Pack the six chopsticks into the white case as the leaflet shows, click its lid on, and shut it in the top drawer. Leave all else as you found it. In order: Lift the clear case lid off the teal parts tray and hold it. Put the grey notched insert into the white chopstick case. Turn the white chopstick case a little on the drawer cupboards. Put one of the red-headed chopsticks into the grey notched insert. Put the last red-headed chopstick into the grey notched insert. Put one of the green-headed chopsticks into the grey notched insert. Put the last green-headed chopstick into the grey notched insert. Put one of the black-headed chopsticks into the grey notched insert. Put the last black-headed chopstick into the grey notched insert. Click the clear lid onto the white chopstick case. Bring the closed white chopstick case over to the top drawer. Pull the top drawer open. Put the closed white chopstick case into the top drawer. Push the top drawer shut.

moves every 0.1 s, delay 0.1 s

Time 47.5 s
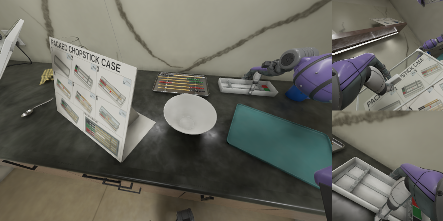C548 R611592371490600501513500599096t515488623i521604625m504602625r487602621e614548272 L406521316553576537438565456007t516467624i521445625m504445625r488446621e387550243 E486549

Rt500509502i500499500m500499500r500499500
Rt500519504i500496501m500498500r500498500
Rt500527505i500488503m500495500r500497501
R500501500i500490503m500493501
Rt500523505i500490503
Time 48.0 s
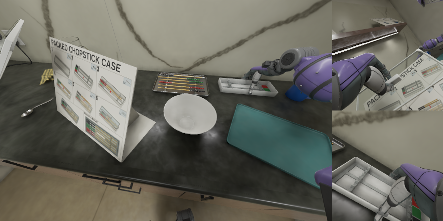C548 R611592371490599501513501599096t515491624i521604624m504602625r487602621e614548272 L406521316553576537438565456007t516467624i521445625m504445625r488446621e387550243 E486549

Ri500488504m500492501
hold
Rt499520503
R500496500
R500486500
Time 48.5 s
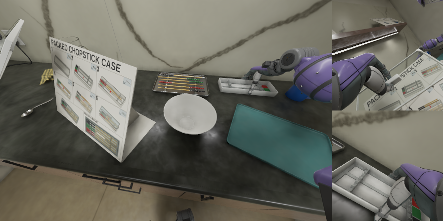C548 R611592371490599501513500599096t515490624i521605625m504601626r487601622e614547272 L406521316553576537438565456007t516467624i521445625m504445625r488446621e387550243 E486549

R500480498500504500500
R501483495500512500500
R502488493500518500500
R501493491500522500500
R501496490500524500500
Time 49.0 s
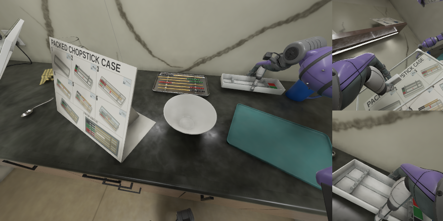C548 R611584369491599504537500593096t514490624i521604625m504600626r487601622e617544269 L406521316553576537438565456007t516467624i521445625m504445625r488446621e387550243 E486549

R501497490500525500500
R501497491500525500500
R501498490499525500500
R500498491499523500500t501523504i499489503m501495500r501498500
R500499492500521500500
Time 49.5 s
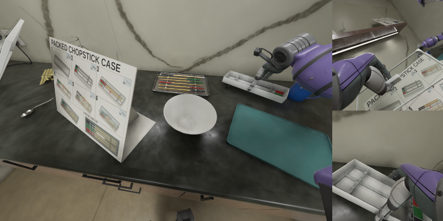C548 R612583363493600507575500566096t514490624i521604625m504600626r487601622e616545270 L406521316553576537438565456007t516467624i521445625m504445625r488446621e387550243 E486549

R500501494500516500500
R500505496500510500500
R500505498499505500500
hold
hold
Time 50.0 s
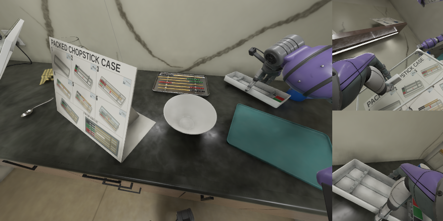C548 R612585361495600508585500552096t515490624i521604625m504601626r488601621e614547272 L406521316553576537438565456007t516467624i521445625m504445625r488446621e387550243 E486549

R500500500500500500500
hold
R500503500501500500500
R501509500503500500500
R501512500504500500500
R501511500503500500500
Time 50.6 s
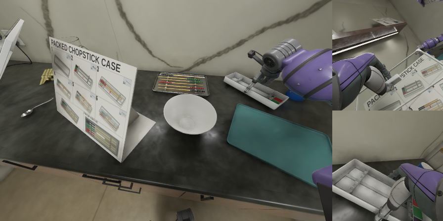C548 R612588362495599512585498552096t515490624i521604625m504601626r488601621e615547270 L406521316553576537438565456007t516467624i521445625m504445625r488446621e387550243 E486549

R500509500
R500508500i498489503r500496501
R500506500
hold
hold
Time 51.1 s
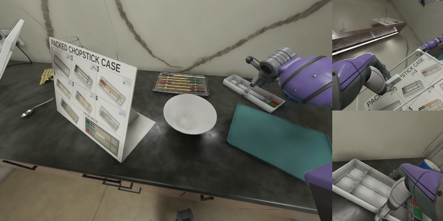C548 R612592362495599513585498552096t515490624i520604625m504601626r487601622e615548270 L406521316553576537438565456007t516467624i521445625m504445625r488446621e387550243 E486549

Rt501517503i499492502m500496500r500498500
Rt500506502i500497501m500499500r500499500
Rt500499500i500501500m500501500r500501500
Rt500499500m500502500r500502500
Rt500501500i500502499m500502500r500503500
Rt500499500i500503499m500503500r500503500
Rt500496498i500508496m500506498r500507498
Rt500492495i500511493m500509496r500509497
Rt500494497i500509495
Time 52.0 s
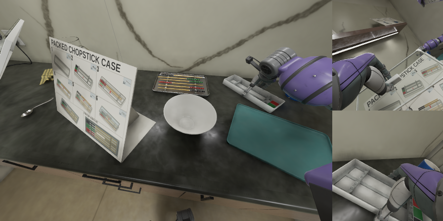C548 R612592362495599513585498552096t515485622i521608623m504606625r487607621e615548270 L406521316553576537438565456007t516467624i521445625m504445625r488446621e387550243 E486549

Rt500498498i500501498
Rt500501500
Ri500497502
hold
hold
R500499500
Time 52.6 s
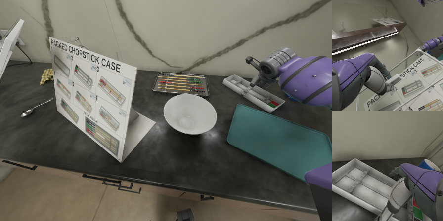C548 R612592362495599513585498552096t515482619i521612621m504612622r487612619e615548270 L406521316553576537438565456007t516467624i521445625m504445625r488446621e387550243 E486549

R500493500
R500485500
R500478500e502490501
R500473500e502490500
R500476500
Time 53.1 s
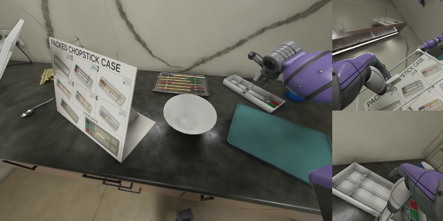C548 R612585362495599513585498552096t515482619i521612621m504612622r487612619e616545270 L406520316553576537438565456007t516467624i521445625m504445625r488446621e387550243 E486549

R500482500
R500491500
Lt499485495i499511495m501504498
hold
hold
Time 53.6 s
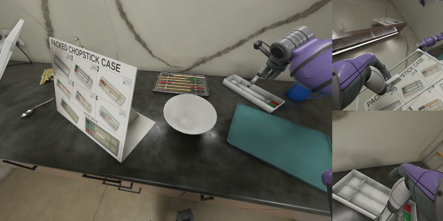C548 R612578362495599513585498552096t515482619i521612621m504612622r487612619e616544271 L406521316553576537438565456007t515467624i521445625m505445625r488446621e387550243 E486549

R500500500i501500500
Rt500501502i501498501m500499501r500493502
Rt500503503i502496502m501497502r500463499
Rt500505503i502495503m502495503r502434476
Rt500506502i502496502r503438450
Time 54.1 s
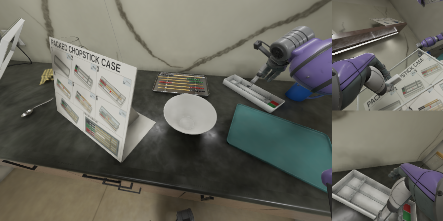C548 R612578362495599513585498552096t515484622i523609623m505610624r486575617e616544271 L406521316553576537438565456007t515467624i521445625m505445625r488446621e387550243 E486549

Rr504465453
Rm501498501r502491472
Rr500499492
Rr500500494
hold
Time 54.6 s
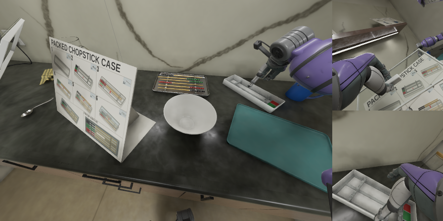C548 R612578362495599513585498552096t515488623i524606624m507606625r490540569e616544271 L406521316553576537438565456007t515467624i521445625m505445625r488446621e387550243 E486549

hold
hold
hold
hold
hold
hold
hold
Lt501484495i500510496m499503499r500502499
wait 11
R494491504502497496500t500511502i500490502m500495500
R487482508505494492500t500516502i500485502m500489500
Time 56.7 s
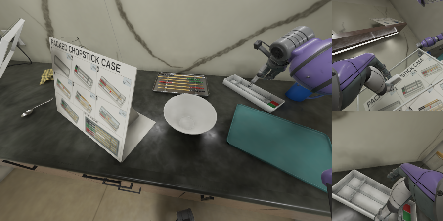C548 R612578362496599513585497553096t515488623i524606624m507606626r490540566e615544271 L406521316553576537438565456007t516467624i522445625m504445625r488446621e387550243 E486549

R480473513507491489500t500516501i500485501m500489500
R476466516509489486500t500511500i500489500m500489500
R473462517510488485500t500510500i500491500m500488500
R472462518511487485500t500512500i500489500m500488500
R473462518513487485500t500514500i500490500m500488500 Lt500484495m501504498
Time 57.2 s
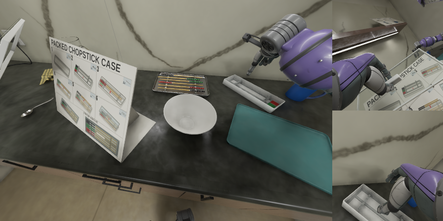C548 R600561370515595529570469565063t515509625i524586626m506588626r490540566e611546278 L406521316553576537438565456007t516467624i522445625m504445625r488446621e387550243 E486549

R472461518514487485500t500511500i500489500m500488500
R474464516513489488500t500509500i500488500m500488500e493497510
R478468514512490490500t500509500i500487500m500487500
R484476511510492492500t500510500i500487500m500487500
R490485507507495495500t500509500i500493500m500489500
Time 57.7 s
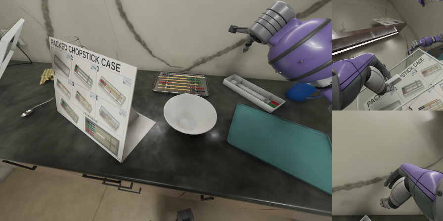C548 R588541380527580554544440566028t515525625i524567626m506570626r490540566e608545282 L406520316553576537438565456007t516467624i522445625m505445625r488446621e387550243 E486549

R495493503t500504500i500495500m500494500
R498498501501499500500t500500499i500498499m500499499
Rt500505499i500496499m500497499
Rt500502500i500499500m500499500
hold
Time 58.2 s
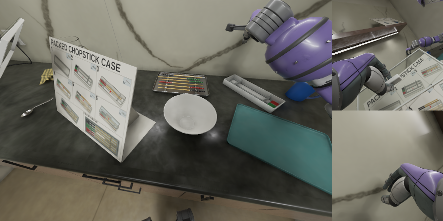C548 R586538382528576558540436565012t515533624i524559625m506561625r490540566e607545283 L406520316553576537438565456007t516467624i522445625m505445625r488446621e387550243 E486549

hold
B499498501
B496494506
B492488513
B489482520
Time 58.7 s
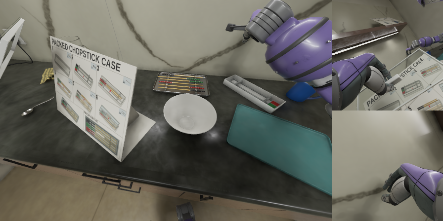C548 R586538382528576558540436565012t515533625i524560626m506561626r490540566e608545282 L406521316553576537438565456007t516467624i522445625m505445625r488446621e388550242 E486549

L502498499500500501500 B485476526
B482472531
B480468534
B479466537
L501500500 B479465538
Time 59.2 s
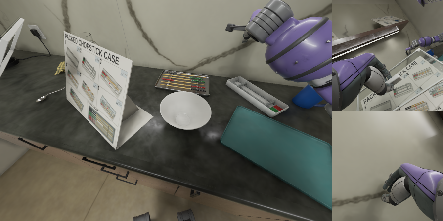C548 R586538382528576558541436565012t515533625i524560626m506561626r490540566e607545283 L406520316553576537438565456007t516467624i522445625m505445625r488446621e387549243 E486549

B478464539
B479465537
B480467535
B482470533
B485475528
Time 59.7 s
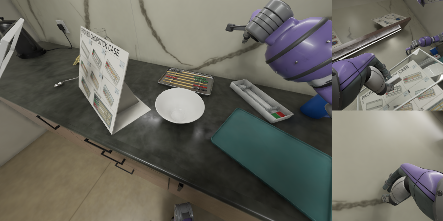C548 R586538382528576558541436565012t515533625i524560626m506561626r490540566e607545283 L406520316553576537438565456007t516467624i522445625m505445625r488446621e387549243 E486549

B488480522
B491486515
B495492509
hold
hold
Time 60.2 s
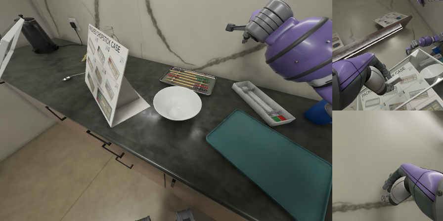C548 R586538382528576558541436565012t515533625i524560626m506561626r490540566e607545283 L406520316553576537438565456007t516467624i522445625m505445625r488446621e387550243 E486549

Lt501484495i499509496
hold
hold
hold
Re504489498
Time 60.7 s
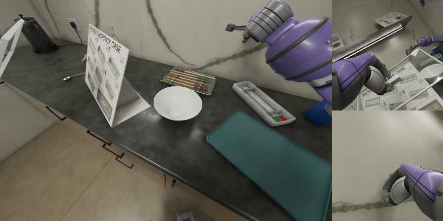C548 R586538382528576558540436565012t515533625i524560626m506561626r490540566e607545283 L406520316553576537438565456007t516467624i522445625m505445625r488446621e387549243 E486549

Re507479497
Re507480496
Re505483497
Re505483496
Re503483498
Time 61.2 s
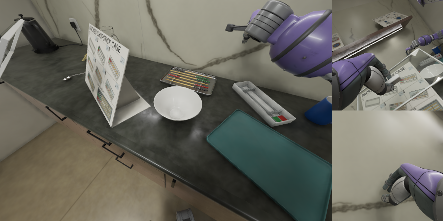C548 R586538382528576558540436565012t515533625i524560626m506561626r490540566e610535281 L406520316553576537438565456007t516467624i522445625m505445625r488446621e387549243 E486549

Re503485497
Re503486497
Re502486498
Re501487499
Re500486498 Le500500500
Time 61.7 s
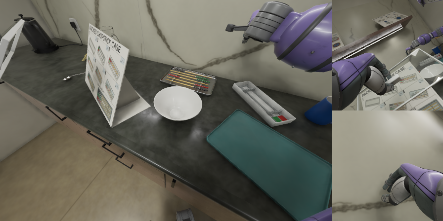C548 R586538382528576558540436565012t515533625i524560626m506561626r490540566e611528280 L406521316553576537438565456007t516467624i522445625m505445625r488446621e387550243 E486549

Re500485498 Le500501499
Re499486498
Re499487499
Re499486498
hold
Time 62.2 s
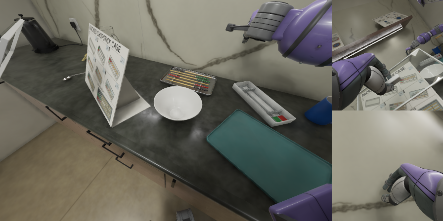C548 R586538382528576558540436565012t515533625i524560626m506561626r490540566e611519279 L406520316553576537438565456007t516467624i522445625m505445625r488446621e387549243 E486549

hold
hold
hold
hold
R491505501497500501500
R481512503494499503500
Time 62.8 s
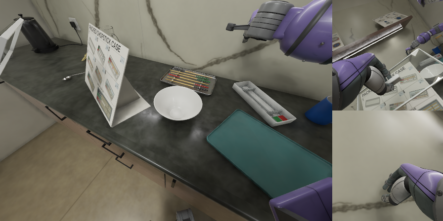C548 R584538382527578557541437566012t515533625i524560626m506561626r490540566e610518280 L406520316553576537438565456007t516467624i522445625m505445625r488446621e387549243 E486549

R471519505491499504500
R465524505489499505500
R460526506488499506500e476493523
R459528506487498506500e473494524
R458529506487498505500e471495523
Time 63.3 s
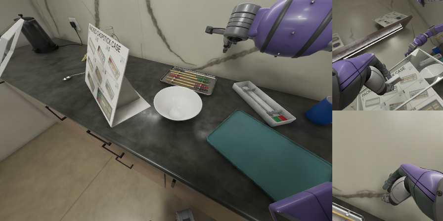C548 R565552384518590541544456578012t515533625i524560626m506561626r490540566e599516291 L406521316553576537437565456007t516467624i522445625m505445625r488446621e387549243 E486549

R458531506487498505500
R460531506488498505500
R460531507488498505500
R462533506488498505500
R464535506488498505500
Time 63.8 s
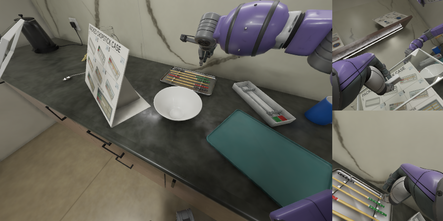C548 R543570387508598519544480587012t515533625i524560626m506561626r490540566e582519303 L406520316553576537437565456007t516467624i522445625m505445625r488446621e387549243 E486549

R473535504491499503500e473511512
R482533503495499502500e481512508
R491526502498499501500e490510504
R497519500
R500509499
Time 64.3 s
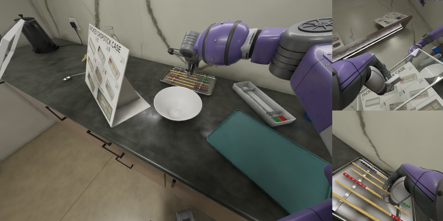C548 R534586388505599509544490589012t515533625i524560626m506561626r490540566e572525307 L406521316553576537438565456007t516467624i522445625m505445625r488446621e387549243 E486549

R500502500
hold
hold
R500507501500501500500
R500514502
R500516501
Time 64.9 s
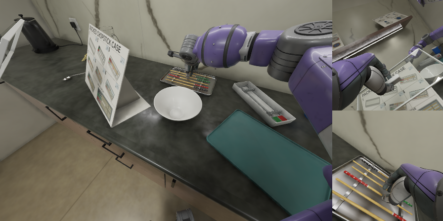C548 R534588388504599509544490589012t515533625i524560626m506561626r490540566e571527308 L406520316553576537438565456007t516467624i522445625m505445625r488446621e387549243 E486549

R500513500
R500507500
R500502500
hold
Rt500503500i500496500m500497500
Rt500505500i500494500m500494500
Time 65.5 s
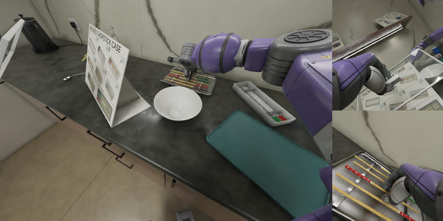C548 R534593388505599509544490589012t515533625i524560626m506561626r490540566e571529308 L406521316553576537438565456007t516467624i522445625m505445625r488446621e387549243 E486549

Rt500505500i500493500
Rt500505500i500493500m500494500
Rt500501499i500497499
Rt500506498i499496498m500498499
Rt501510496i498494497m499497497r500500497
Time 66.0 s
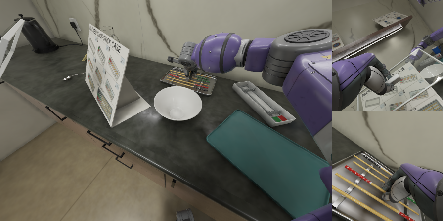C548 R534593388505599509544490589003t515536625i524554626m507554626r490540566e571529308 L406521316553576537438565456007t516467624i522445625m505445625r488446621e387549243 E486549

Rt501514495i498494497m499496497
Rt501513496r500500497
R500498500i498493498r500500497
R500489500m500495498
R502478500r500500497
